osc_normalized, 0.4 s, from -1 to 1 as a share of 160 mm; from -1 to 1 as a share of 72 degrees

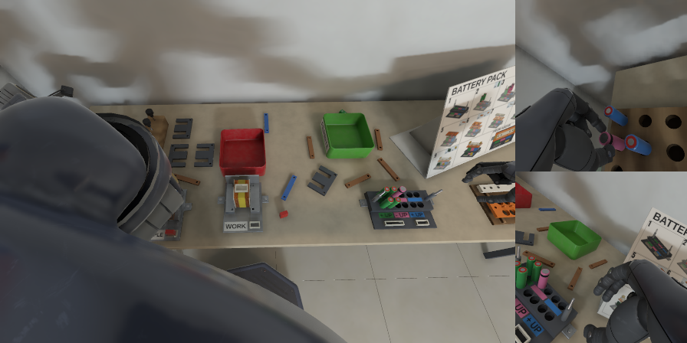R 614 -302 993, -8 32 -94, 55 80 23, 40, tips 15 19 125, 24 74 126, 6 74 125, -10 40 66, -21 39 60. L 166 865 925, 0 0 -100, -38 -93 0, 8, tips 15 -31 124, 15 -64 125, 6 -43 74, -10 -40 66, -21 -39 60. Base. Head 34 60. Camera 88 38 1527, 41 27 -87, 55 -83 0

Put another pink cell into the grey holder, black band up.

[0.000, 0.000, 0.000, 0.000, 0.000, 0.000, 0.18, 0.000, 0.000, 0.000, 0.000, 0.000, 0.000, 0.000, 0.000, 0.000, 0.000, 0.000, 0.000, 0.000, 0.000, 0.000, 0.000, 0.002, -0.020, 0.000, 0.000, 0.000, 0.90, 0.001, -0.008, 0.000, 0.001, 0.019, 0.001, 0.000, 0.000, 0.000, 0.000, 0.000, 0.000, 0.000, 0.000, 0.000, 0.000, 0.000, 0.000, 0.000, 0.000]
